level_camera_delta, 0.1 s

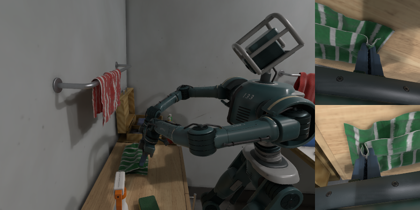R -73 541 942, -31 95 -4, 11 -1 -99, 3. L -59 540 767, -32 95 -4, 10 -1 -99, 2. Base. Camera 585, 1 30 95, 100 -3 0

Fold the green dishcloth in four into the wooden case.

R502500499501501499497 L500501499500500499498 B500500500
